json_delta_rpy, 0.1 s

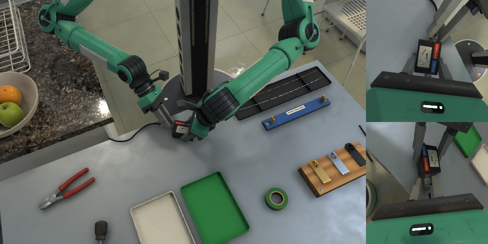R 483 -277 906, 66 35 -67, 75 -41 52, 24. L 526 -226 900, -24 -44 -86, -88 48 0, 49. Camera 1005 -329 1740, -52 10 -85, 26 96 -4

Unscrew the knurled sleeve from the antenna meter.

{"right": {"position": {"x": 1.5, "y": -0.8, "z": -0.4}, "rotation": {"roll": 4.1, "pitch": 7.6, "yaw": 0.1}}, "left": {"grip": 0.36}}
